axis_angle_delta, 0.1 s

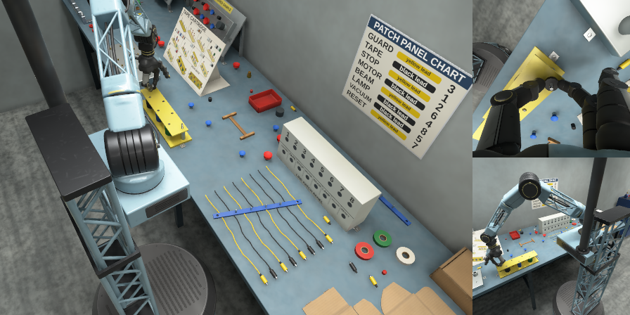R 406 659 103, 0 1 -100, 81 59 0, 22, tips 0 -24 175, 30 102 174, 0 22 177, -30 98 175. Base. Camera -128 -698 1228, 41 51 -76, 82 -57 6

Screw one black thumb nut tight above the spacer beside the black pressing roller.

position: 0.0 -0.2 -0.1; rotation: -0.03 0.02 -1.00 14.5; gripper: 0.6; thumb: 0.0 1.6 -0.6; index: 0.0 0.6 -0.4; middle: 0.0 -2.7 -1.2; ring: 0.0 -0.1 0.0
base: 0.0 0.0 0.0
